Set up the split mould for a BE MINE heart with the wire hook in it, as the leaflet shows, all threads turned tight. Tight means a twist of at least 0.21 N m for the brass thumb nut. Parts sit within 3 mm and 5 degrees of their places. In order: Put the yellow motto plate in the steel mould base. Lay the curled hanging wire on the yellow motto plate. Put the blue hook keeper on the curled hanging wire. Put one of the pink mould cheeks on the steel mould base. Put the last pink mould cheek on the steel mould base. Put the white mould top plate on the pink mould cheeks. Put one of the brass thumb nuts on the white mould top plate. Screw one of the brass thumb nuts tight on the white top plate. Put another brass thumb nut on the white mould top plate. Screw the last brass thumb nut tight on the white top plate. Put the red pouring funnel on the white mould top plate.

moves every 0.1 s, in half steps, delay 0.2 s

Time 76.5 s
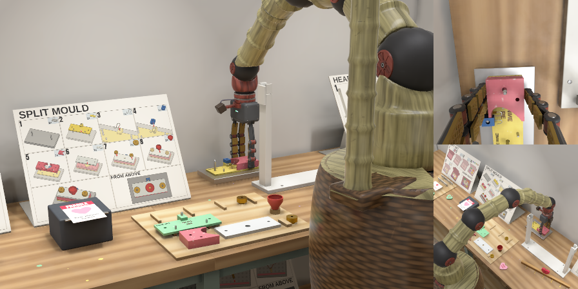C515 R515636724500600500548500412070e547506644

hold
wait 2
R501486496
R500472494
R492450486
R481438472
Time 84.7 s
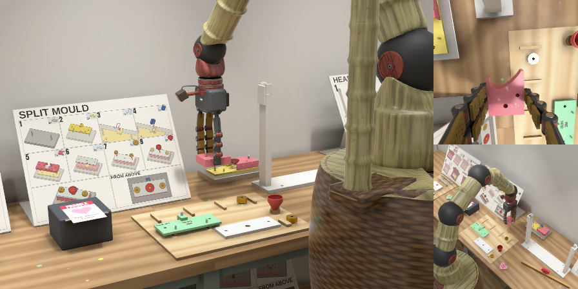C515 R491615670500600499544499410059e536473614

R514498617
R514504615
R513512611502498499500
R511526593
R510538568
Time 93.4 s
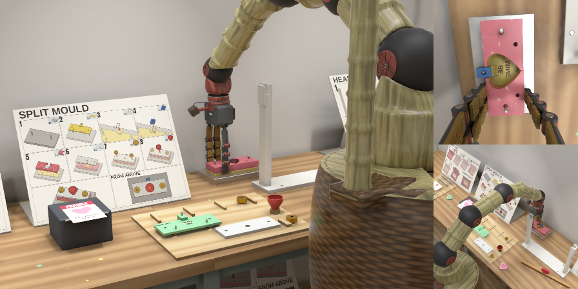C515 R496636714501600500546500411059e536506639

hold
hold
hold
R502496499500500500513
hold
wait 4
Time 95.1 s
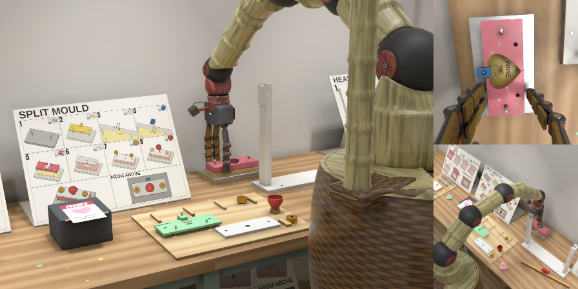C515 R496636714501600499546499411072e536506639

R501486498
R503472495
R504452484
R504436465
R504438436
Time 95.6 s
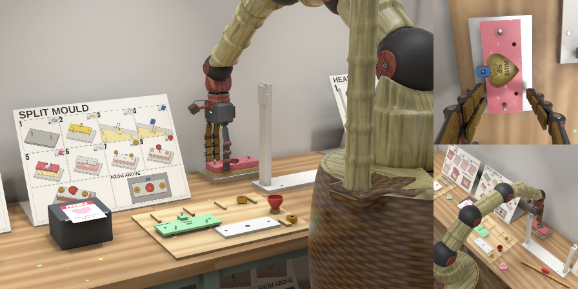C515 R496633713501600499546499411072e537502637

R506452408
R508466389
R509472386
R509478384
R511482386
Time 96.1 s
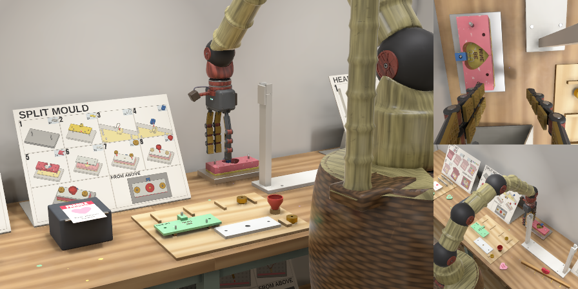C515 R498621693501600500547500412072e538481623

R513484385
R515486385
R520490385498500501500
R524496386
R528500387
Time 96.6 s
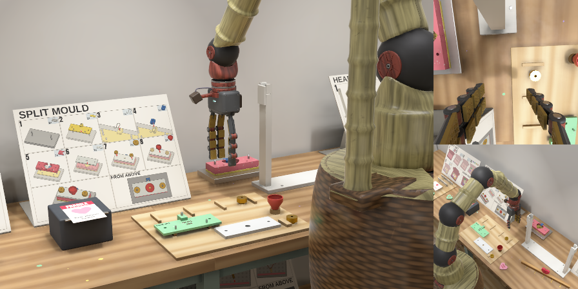C515 R500617663500600500547500412072e540467607

R530502386
R531502388
R531506388
R529512389
R528520393
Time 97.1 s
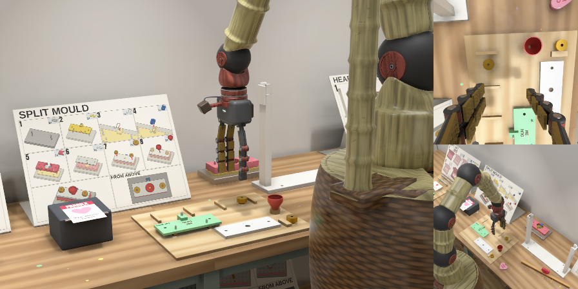C515 R507618634500600500547500412072e543459593

R523532411
R520542433500500500500
R512542463
R507536483498500501500
R503518497
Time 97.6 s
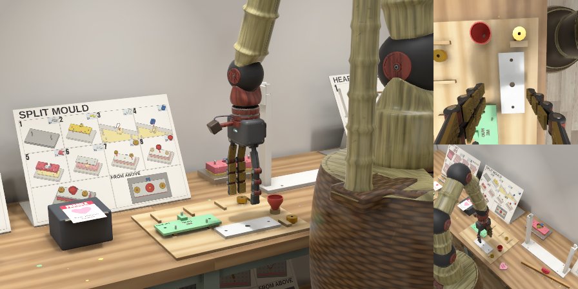C515 R512626611500600501547500412072e540461587

R504504499
hold
hold
R504510499
R503522497
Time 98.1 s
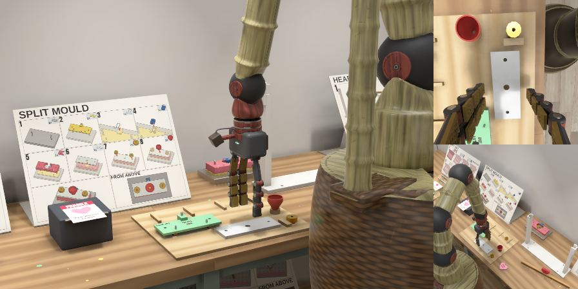C515 R512630610500600500547500412072e538463588

R503536497
R502540499
R504538499
R504526499
R502510499502500501500
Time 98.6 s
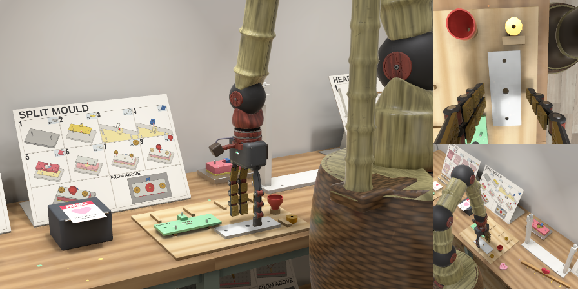C515 R512638610500600499547499412072e534470592

hold
hold
hold
hold
hold
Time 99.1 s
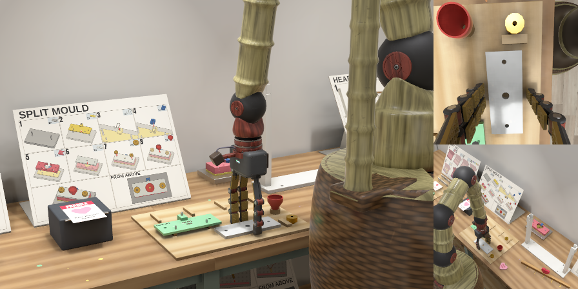C515 R512641610500600500547500412072e533471592

hold
R502498501
hold
hold
hold
R502496499500500500479
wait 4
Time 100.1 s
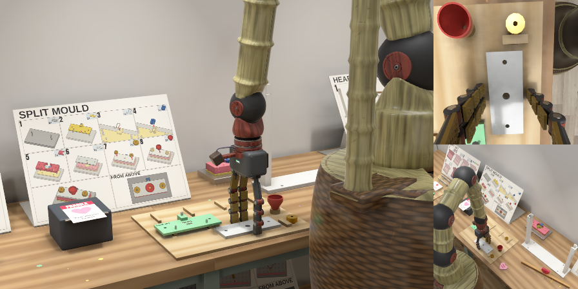C515 R512641610500600500547500412070e533471593

hold
hold
hold
R502498499500500500492
hold
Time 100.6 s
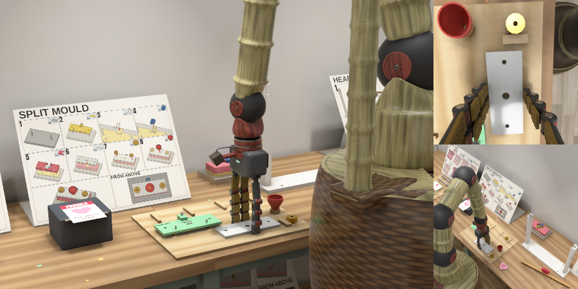C515 R512641610500600500547500412057e533471593

hold
hold
hold
R504498499
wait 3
R502480499
R499462504
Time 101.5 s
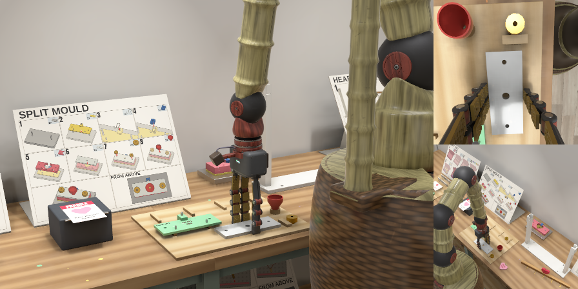C515 R512641610500600500547500412057e533471593

R492442523
R487434546
R481436575
R475444595
R471454605500500500500
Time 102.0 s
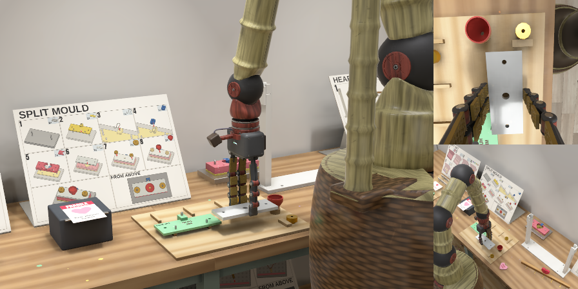C515 R510628618500600500547500412057e539463591

R470458607
R472462607
R470466607
R470468607
R470468609501500502500
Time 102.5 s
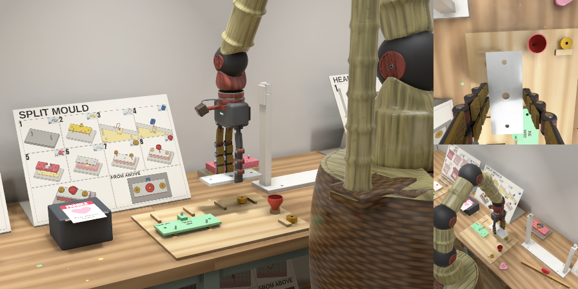C515 R502618646500600500547499412057e541464601

R473468611
R477470609
R479474611
R484478613
R495484614
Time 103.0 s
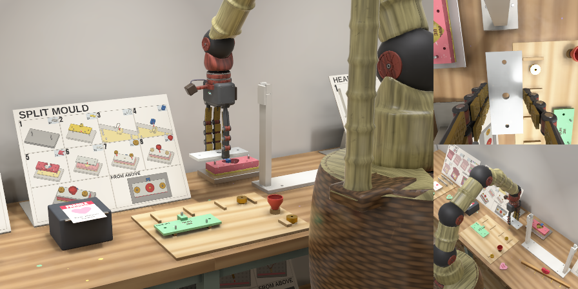C515 R495611675500600499547499412057e539471613

R506490615
R521502611
R532514607
R545528599
R549538587
